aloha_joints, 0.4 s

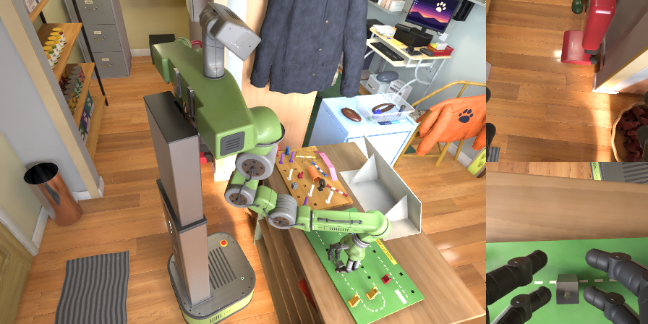R joints 41 -13 64 53 104 157 -13, 339 -462 70, -24 5 -97, 15 99 1, 32, tips 18 -24 146, 18 24 147, -18 23 146, -18 -23 147. L joints 84 -14 84 69 128 140 -147, 139 678 314, 8 49 -87, 99 -17 0, 126, tips 18 74 147, 18 -74 147, -18 -74 147, -18 74 147. Torso joints 749. Base. Camera -280 -704 1093, 38 61 -70, 88 -47 6
[1.470, -0.241, 1.461, 1.198, 2.241, 2.438, -2.559, 1.00, 0.018, 0.074, 0.147, 0.018, -0.074, 0.147, -0.018, -0.074, 0.147, -0.018, 0.074, 0.147, 0.717, -0.222, 1.112, 0.933, 1.816, 2.748, -0.233, 0.25, 0.018, -0.024, 0.146, 0.018, 0.024, 0.147, -0.018, 0.023, 0.146, -0.018, -0.023, 0.147, 0.749, 0.000, 0.000, 0.000]

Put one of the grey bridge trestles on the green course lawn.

[1.470, -0.241, 1.461, 1.198, 2.241, 2.438, -2.559, 1.00, 0.018, 0.074, 0.147, 0.018, -0.074, 0.147, -0.018, -0.074, 0.147, -0.018, 0.074, 0.147, 0.715, -0.234, 1.176, 0.890, 1.783, 2.784, -0.265, 0.24, 0.018, -0.023, 0.146, 0.018, 0.023, 0.147, -0.018, 0.023, 0.147, -0.018, -0.023, 0.147, 0.749, 0.000, 0.000, 0.000]
